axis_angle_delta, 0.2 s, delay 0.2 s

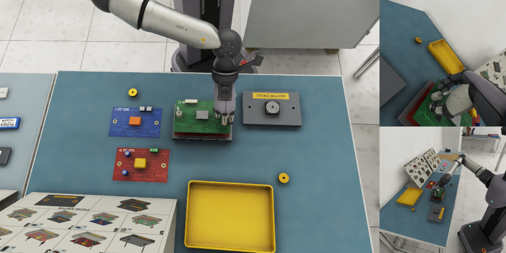R 482 -266 86, 0 0 -100, 86 -51 0, 30, tips 13 18 104, 20 60 105, 5 60 105, -8 34 55. Base. Camera 717 -472 775, -34 13 -93, 47 88 -5

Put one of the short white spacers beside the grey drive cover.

position: 0.0 0.0 0.0; rotation: -0.34 0.90 -0.28 0.1; gripper: 2.0; thumb: 0.0 0.5 0.0; index: 0.0 -0.3 0.0; middle: 0.0 -0.4 0.0; ring: 0.0 0.0 0.0
base: 0.0 0.0 0.0
